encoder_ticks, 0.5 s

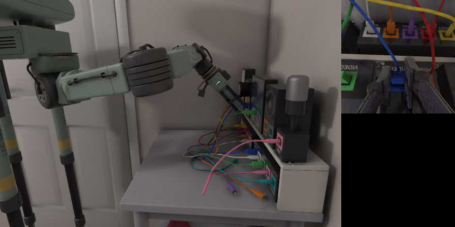R joints 31 98 -83 112 59 -86 79, 796 199 161, 66 2 -75, -4 100 -1, 19. Torso joints 607. Base. Camera 659 -620 350, -14 96 -26, 99 13 -4
2404,3159,1104,3324,2723,1066,2951,19,607,0,0,2048

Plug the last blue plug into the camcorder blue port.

2398,3154,1103,3297,2717,1077,2938,0,608,0,0,2048
